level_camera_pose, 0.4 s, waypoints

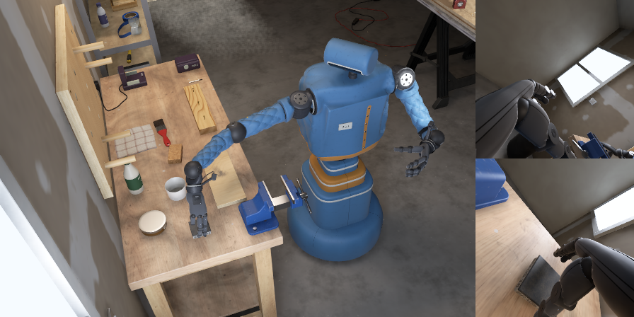R -309 1454 1180, -25 97 -8, 28 -1 -96, 96, tips 17 -13 122, 29 106 123, 6 107 125, -13 40 67. L 531 1367 1371, -99 -3 -17, -17 1 99, 96, tips 17 13 122, 29 -106 124, 6 -107 125, -18 -107 121. Camera 1501, -7 69 72, 99 10 0
R423863545475597492528499404096t500500500i500500500m500500500r500500500 L633842593401497483483501599096t500500500i500500500m500500500r500500500

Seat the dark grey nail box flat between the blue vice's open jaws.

R423870545475597493527500404096 L633842593401497483483502599096
